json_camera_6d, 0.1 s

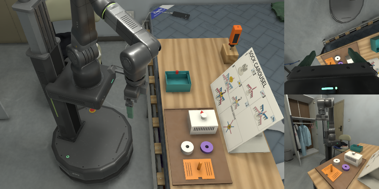R -24 32 1040, 0 65 76, 29 -72 63, 110. Base. Camera 1448, 0 -66 -76
{"arm": {"position": [-0.024, 0.032, 1.040], "rotation": [-0.957, -0.222, 0.186, 0.289, -0.723, 0.627], "gripper": 0.110}, "base": [0.000, 0.000, 0.000]}

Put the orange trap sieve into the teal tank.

{"arm": {"position": [-0.017, 0.038, 1.041], "rotation": [-0.946, -0.248, 0.208, 0.324, -0.715, 0.619], "gripper": 0.070}, "base": [0.000, 0.000, 0.000]}
